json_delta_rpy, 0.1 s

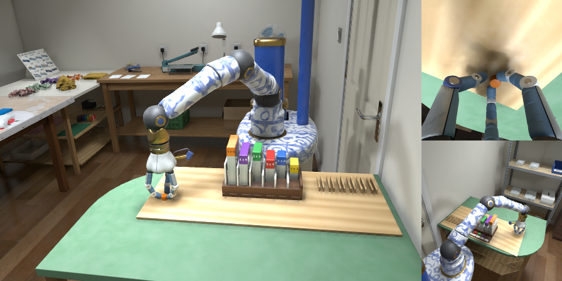R 553 -300 26, 0 0 -100, 100 0 0, 21, tips 0 -17 145, 17 9 146, -17 9 146. Base. Camera 1473 51 596, -91 -19 -38, -18 98 -5

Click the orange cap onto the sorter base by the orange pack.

{"arm": {"grip": 0.01}}
